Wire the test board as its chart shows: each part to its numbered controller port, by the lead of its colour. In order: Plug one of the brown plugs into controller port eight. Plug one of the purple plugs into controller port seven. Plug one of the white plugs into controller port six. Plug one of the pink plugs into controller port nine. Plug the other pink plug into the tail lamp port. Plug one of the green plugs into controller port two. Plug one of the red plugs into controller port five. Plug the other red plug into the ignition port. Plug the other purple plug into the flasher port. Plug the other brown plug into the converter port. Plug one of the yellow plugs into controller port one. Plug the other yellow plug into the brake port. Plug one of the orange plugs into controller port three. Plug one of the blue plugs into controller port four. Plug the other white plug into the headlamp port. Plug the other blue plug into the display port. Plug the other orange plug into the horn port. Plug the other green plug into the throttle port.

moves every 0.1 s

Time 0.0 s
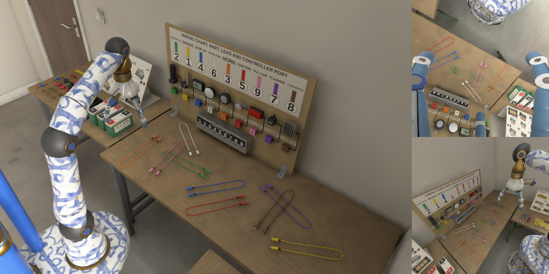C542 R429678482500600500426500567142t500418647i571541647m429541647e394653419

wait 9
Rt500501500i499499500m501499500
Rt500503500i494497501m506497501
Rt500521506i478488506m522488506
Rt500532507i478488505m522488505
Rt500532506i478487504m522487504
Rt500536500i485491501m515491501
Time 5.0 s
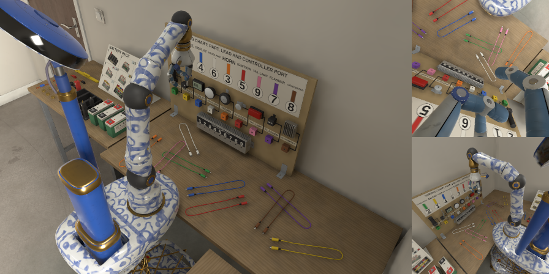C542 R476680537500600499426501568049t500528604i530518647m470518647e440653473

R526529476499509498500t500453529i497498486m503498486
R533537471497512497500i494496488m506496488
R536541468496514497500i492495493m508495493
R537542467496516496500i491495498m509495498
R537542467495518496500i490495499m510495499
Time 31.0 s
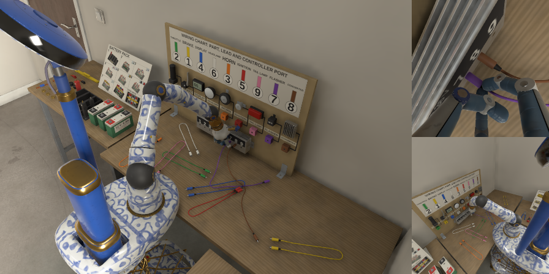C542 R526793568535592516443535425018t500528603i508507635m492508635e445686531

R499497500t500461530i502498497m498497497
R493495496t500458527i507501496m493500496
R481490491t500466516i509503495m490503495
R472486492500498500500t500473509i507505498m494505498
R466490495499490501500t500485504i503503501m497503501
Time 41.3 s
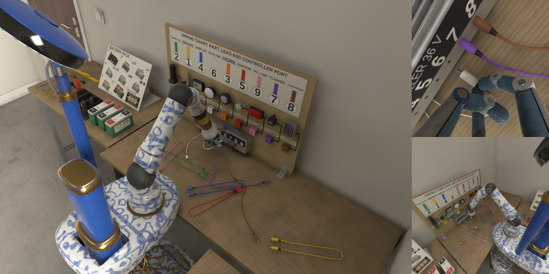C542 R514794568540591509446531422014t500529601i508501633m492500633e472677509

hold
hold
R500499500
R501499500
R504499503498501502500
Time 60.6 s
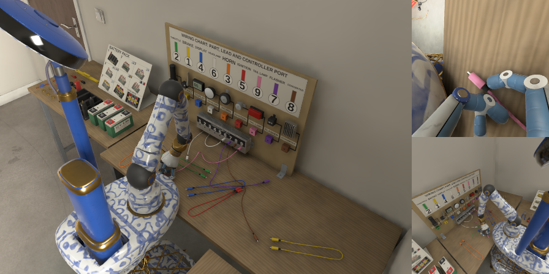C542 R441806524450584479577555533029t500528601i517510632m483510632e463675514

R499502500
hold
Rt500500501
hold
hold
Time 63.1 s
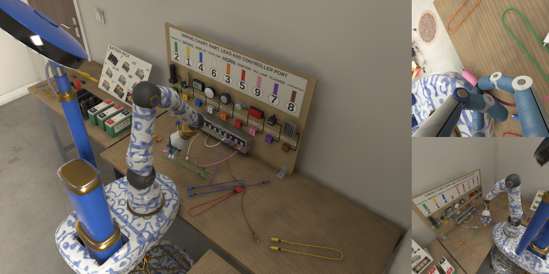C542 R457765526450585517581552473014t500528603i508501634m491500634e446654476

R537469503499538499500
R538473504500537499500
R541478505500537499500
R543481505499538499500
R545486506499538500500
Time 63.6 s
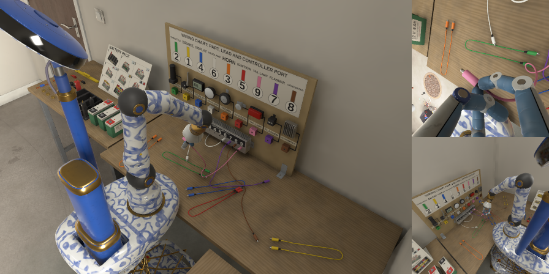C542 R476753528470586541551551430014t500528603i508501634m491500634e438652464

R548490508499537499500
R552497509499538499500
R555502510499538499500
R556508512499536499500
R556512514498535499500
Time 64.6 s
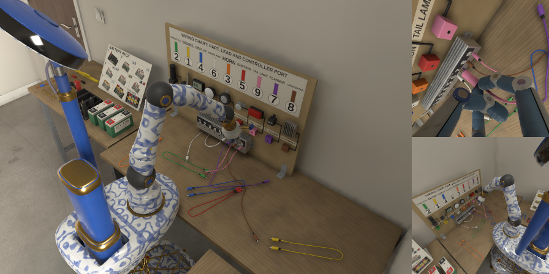C542 R535759541526589538448546429014t500528603i508501634m491500634e459659485

R531515523500509498500
R521511517500505499500
R512508513500502499500
R505504507
hold
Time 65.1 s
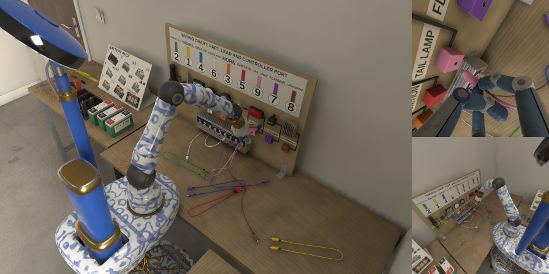C542 R546765549531589535442546433014t500528603i508501634m491500634e466665495

hold
hold
R500501501
hold
hold
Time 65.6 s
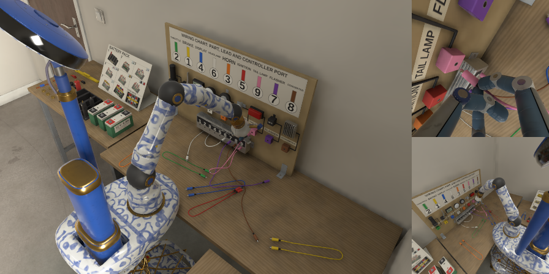C542 R546765549531588535442547433014t500528603i508501634m491500634e466665495

hold
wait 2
R503499502498500502500
R506499505497500503500
R507499506497500502500
R505499505
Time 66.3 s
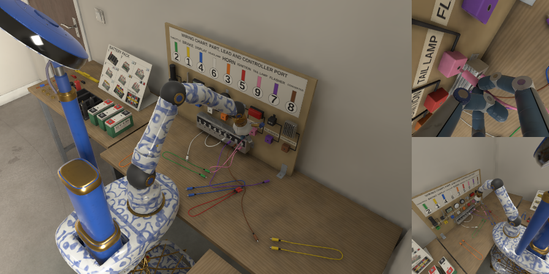C542 R548765551528590532440543432014t500528603i508501634m491500634e467667498

R504499504
R503500503
R502500503
hold
hold
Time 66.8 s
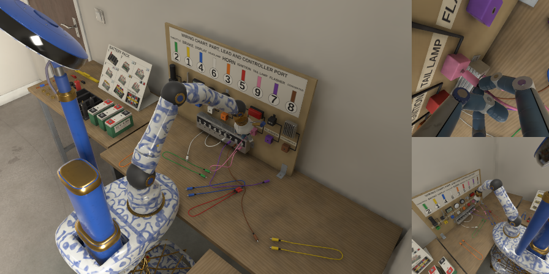C542 R549765552528591532440542432015t500528603i508502634m491502634e468668500

hold
R502500502
R503499503
R505499505
R506500507
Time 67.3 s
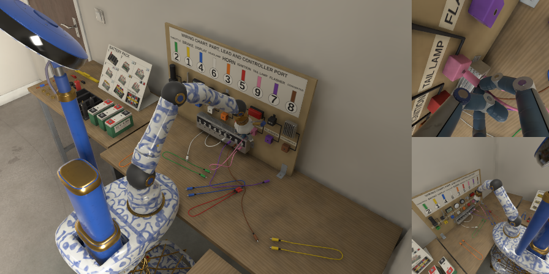C542 R549764552528591532440542432015t500528603i508503634m491503634e468669500

R507500508
R508499509t500500499
R507499508m512493491
Ri488492491
Ri488493491m512493492
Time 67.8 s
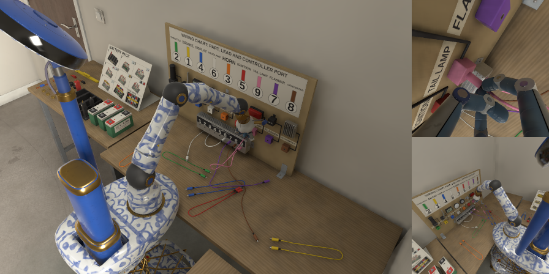C542 R551764554528591531440542432018t500528602i508507635m490507635e469670501

Rt500500501
hold
hold
hold
R499498500t500481520i499496497m503497497
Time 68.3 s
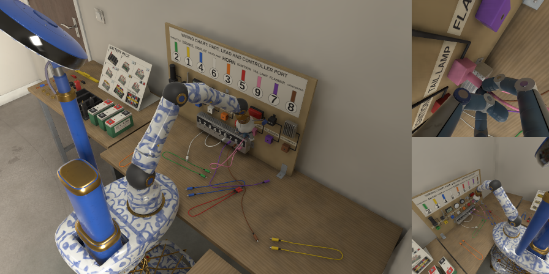C542 R551764554528591532440542432017t500528603i508507635m491507635e469670501

R494495494t500459530i504499497m498499497
R486490484t500457526i510503496m492503496
R479484475500498500500i510505496m491505496
R475482475500485501500t500484504i505504499m495504499
R473485479500470501500i501502501m498502501
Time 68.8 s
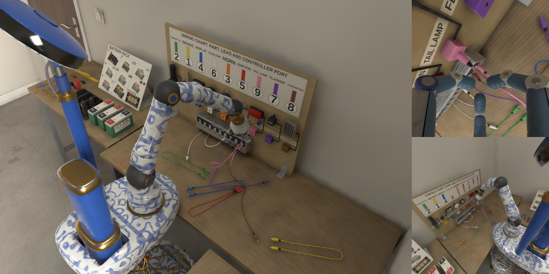C542 R542757545524590536451543424022t500482632i518509631m483509631e463663492

R472491486500460500500t500498500
R471498494500455501500m501500501
R472503500500453501500
R474505501501452501500
R475505501501452501500
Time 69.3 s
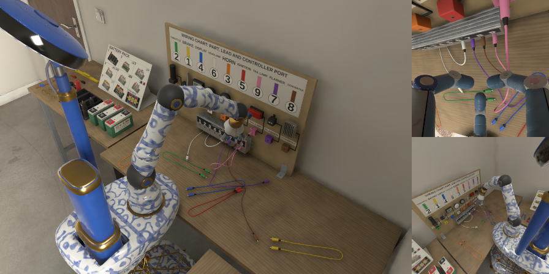C542 R526757543491590542521543412022t500481632i517509632m483509633e466662484

R476505500501452502500
R478505500500452502500
R479505500500452502500
R479506500500452502500
R479506500500453502500
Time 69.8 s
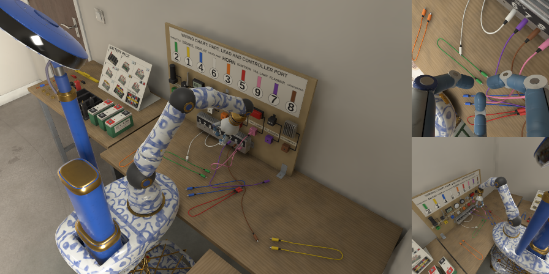C542 R514760542460590520580544459022t500481632i517509632m484509633e476668489

R480506500500453501500
R480506500500453501500
R482506499499453501500
R482506499499453501500
R483507500499454501500
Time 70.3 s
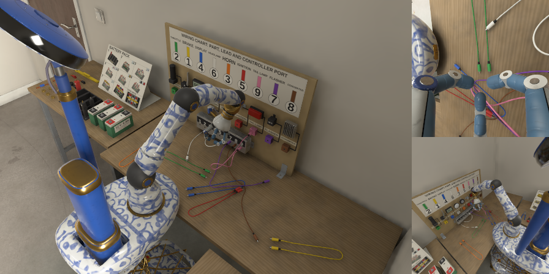C542 R504763541458589483583545533022t500481632i517509632m484509633e479673497

R483508500499454501500
R484508500499453501500
R484509500499453501500
R485511500499454500500
R486513501499454500500
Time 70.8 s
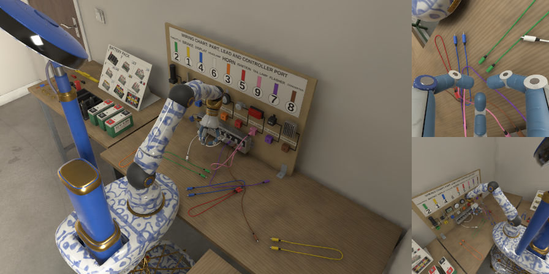C542 R497768540484588456529547583022t500481632i517509632m484509633e473674505

R488514501499454500500
R490517501499454499500
R494520501499453499500
R497523501499453500500
R500526501500454500500
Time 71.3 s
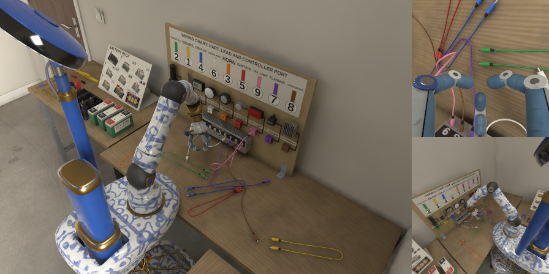C542 R495779541523587457457549576022t500481632i517509632m484509633e466672507

R501528501500456499500
R500531500500467499500
R500533500501479500500
R501528500501490500500e507511510
R500519500
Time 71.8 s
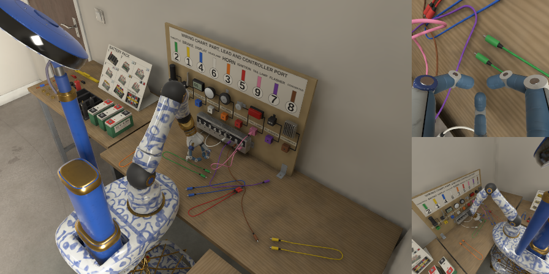C542 R495794542540587472429549550022t500481632i517509632m484509633e466674510

R500510500
hold
hold
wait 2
Rt500505504
Rt500513505
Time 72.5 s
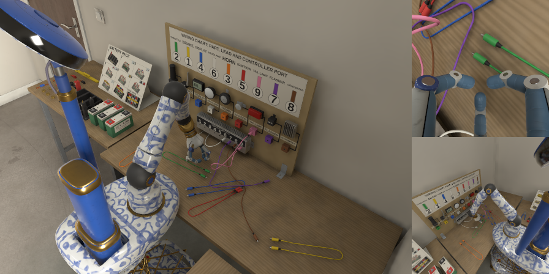C542 R495796542540587472429549551020t500483635i517509632m484509633e467676512

Rt500519496
Rt500524485
Rt500523483
Rt500521481
Rt500518481
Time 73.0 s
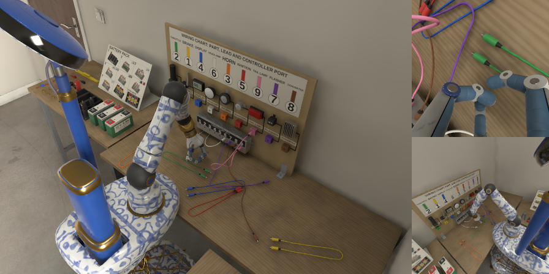C542 R495796542540587472429549551019t500514619i517509632m484509633e467676512

Rt500514483
hold
hold
R503506491500502500500
R505512483500505501500
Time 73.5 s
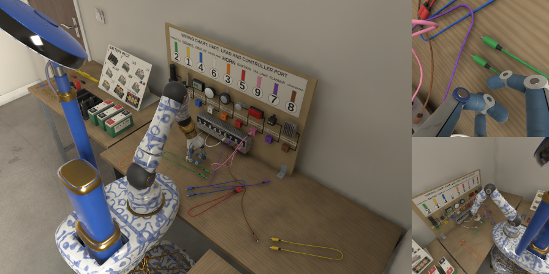C542 R496798539539587471430549552028t500528602i517509632m484509633e467676512

R507515479500506501500
R507515481500505500500
R504514488500503500500
R501512496
R500509500
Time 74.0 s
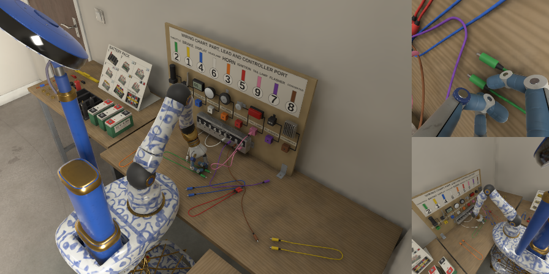C542 R498805533537587469433548556028t500528602i517509632m484509633e470679513

R499506500t500500499
R500503500
hold
R500501500
hold
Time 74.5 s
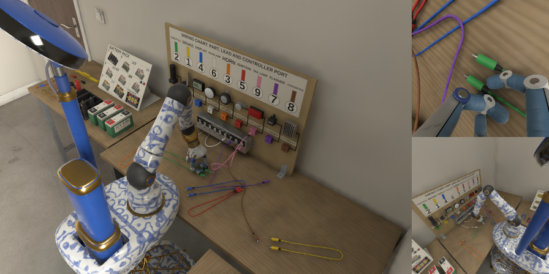C542 R498806533537588469433548556028t500528601i517509632m484509633e471680514

Rt500500501
hold
hold
Ri491496502m509495502
Ri490495499m510494499
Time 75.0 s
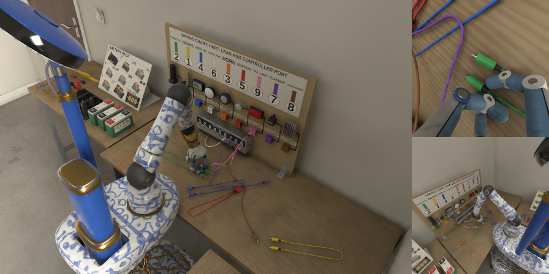C542 R498806533537588469433548556027t500528602i516509633m485509633e471680514

Rt500500499i489494498m511494497
Ri488493495m512493494
Ri488494494m513494493
Ri487496494
Rm513497492
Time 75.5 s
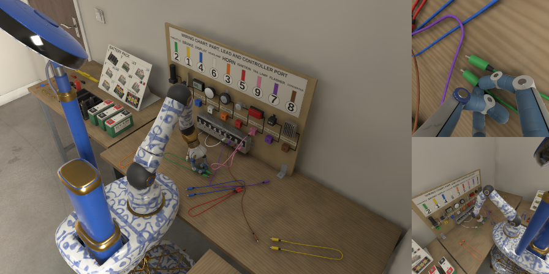C542 R498807533537588469433548556015t500528601i509501634m492501634e471680514

Rt500500501i487499493
hold
Ri487500492
hold
hold
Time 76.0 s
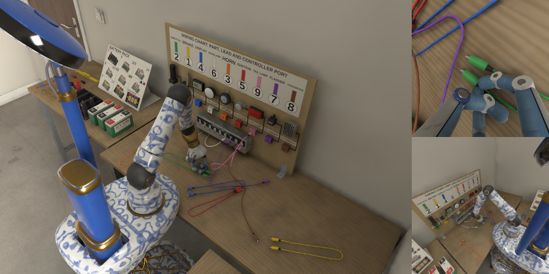C542 R498807533537588469433548556014t500528602i509501634m492501634e471680514

R495499504
R490499508
R485499513
R482498514
R484496512
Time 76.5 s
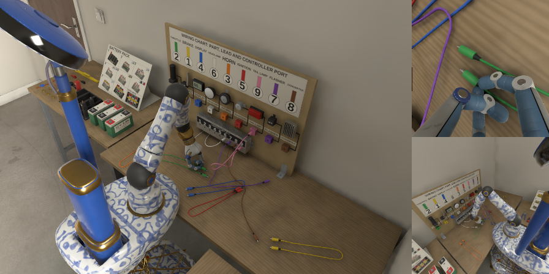C542 R492806538537587469433548556015t500528602i509501634m492501634e468681517

R490492508
R494482505
R497471503
R499459501500498500500
R499451501500496500500
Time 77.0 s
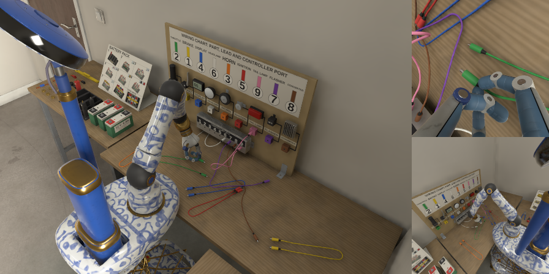C542 R489791541538588470432548555014t500528602i509501634m492501634e464674511

R498446503500494500500
R497445505500491501500
R495446508499487501500
R492449512499482501500
R488457519500475501500
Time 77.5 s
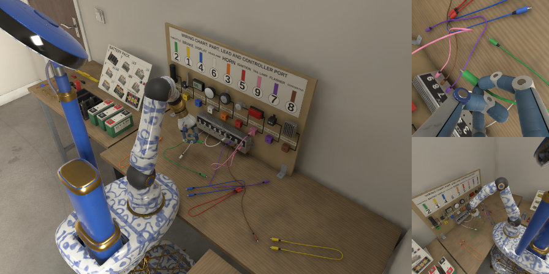C542 R487766544542588478422547541015t500528602i509501634m492501634e454661494

R484466523500469501500
R482480526500466502500
R483494529500465502500
R486506531500465502500
R489516532500465502500
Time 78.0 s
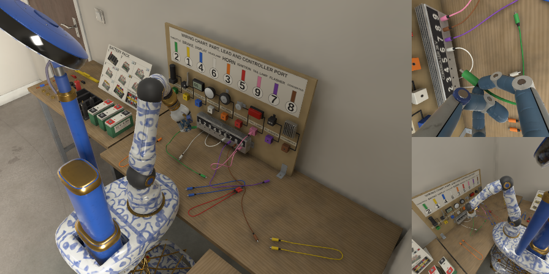C542 R478759561544590507412544483014t500528602i509501634m491501634e449657488

R494528533500466502500
R499537533500467502500e526514522
R503542533500471502500
R507543532501475502500
R513543533501480502500
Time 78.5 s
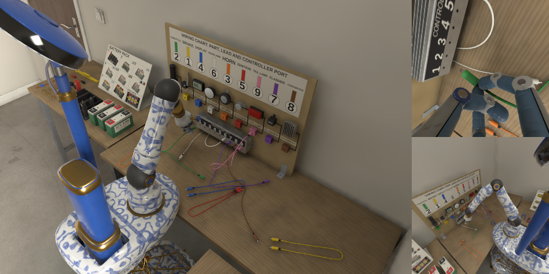C542 R478776577533591525429541443014t500528602i509501634m491501634e461666500

R517540533501484501500
R519532529501490501500
R517524525501494500500
R514516517
R510511511
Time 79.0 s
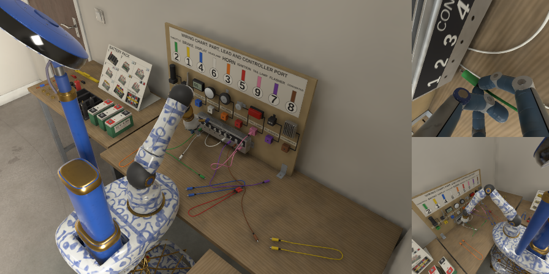C542 R487792592527591530440540431014t500528602i509501634m491501634e472679512

R506505506
hold
hold
hold
hold
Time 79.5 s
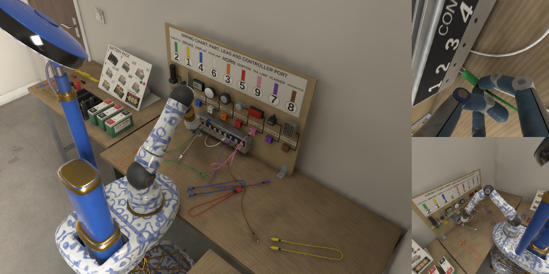C542 R488793593527591531440541432014t500528602i509501634m491501634e473681514

R503500503499500501500
R506500506497500503500
R506500507
R505500505
R503500504
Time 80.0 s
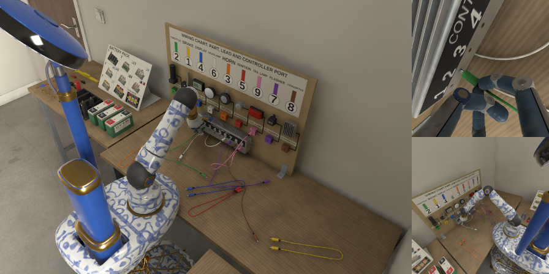C542 R491793595525593528438537431014t500528602i508501634m491501634e477684514

R503500504
hold
hold
hold
R503499502
R504498503
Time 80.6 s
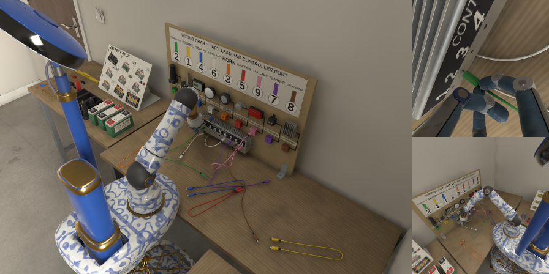C542 R491793596525593528438537431015t500528602i509503634m491503635e477685514

R505498505
R507499508
R509499509
R509499510
R508500508t500500499i488492491m513492490
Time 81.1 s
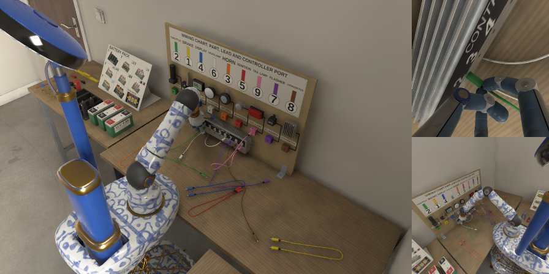C542 R493792598524593528438537430019t500528602i509508636m492508636e478686515

Ri487493491m513492490
hold
hold
R501498500t500476525i498495496m501495496
R496494495t500459531i503497496m496498496
R489487486t500458526i508500495m491501495
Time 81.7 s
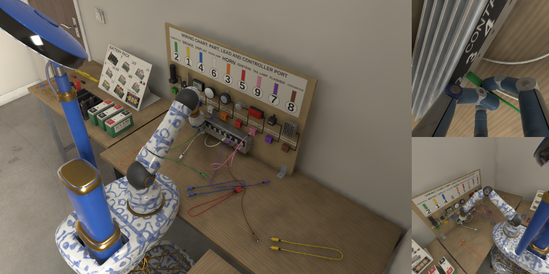C542 R492792597525593528438537430007t500513619i510506634m491505634e478685514

R486476481500501500500t500465514i509503496m490504496
R486464478498502501500t500480506i505504499m495504499
R491454477498503501500t500494501i502503502m499502502
R505458467498504502500
R520471455498504502500t500502499
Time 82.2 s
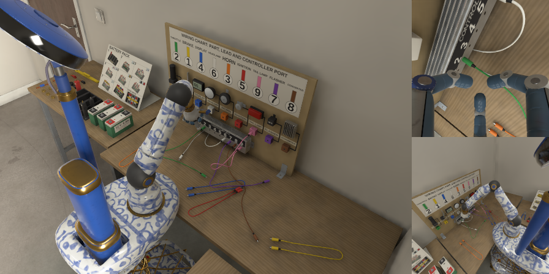C542 R488773585525593527436537433024t500479633i517510632m483509632e471670500

R529482447498504502500
R531489445498505502500t500501500
R532494444498505502500
R533497443498505501500
R532498444498505501500
